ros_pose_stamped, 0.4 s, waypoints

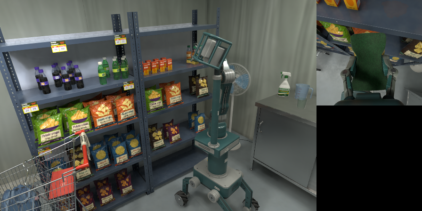R 363 -79 1412, 73 9 -68, 11 -99 0, 42. Base. Camera -872 1311 1782, 72 -57 -39, -64 -77 -6
pose: {position: {x: 0.3628, y: -0.0791, z: 1.4117}, orientation: {x: -0.915, y: -0.052, z: -0.399, w: 0.024}}
gripper: {position: 0.0420}
base: {forward: 0.0000, left: 0.0000, turn_left: 0.000}

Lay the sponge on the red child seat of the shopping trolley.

pose: {position: {x: 0.3624, y: -0.0815, z: 1.4118}, orientation: {x: -0.915, y: -0.052, z: -0.399, w: 0.024}}
gripper: {position: 0.0404}
base: {forward: 0.0010, left: 0.0026, turn_left: 0.005}
